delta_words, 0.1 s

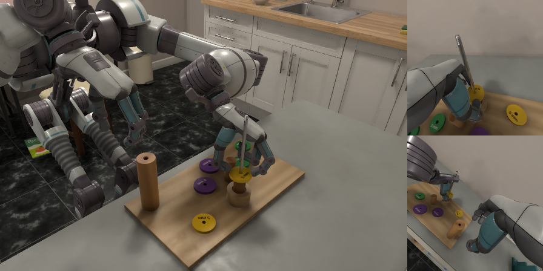R -168 352 557, 0 100 0, 84 0 -54, 60, tips 21 18 153, 34 98 155, 9 98 154. L 97 499 598, -6 93 -36, -98 2 22, 28, tips 24 -26 134, 25 -91 136, 9 -56 79. Camera 1411, 1 55 84, 100 -2 0

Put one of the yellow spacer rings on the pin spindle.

R right 0 open 1t500499500i500500500m500500500 L down 9 tipaway 0 close 15t500488497i502512496m500500501
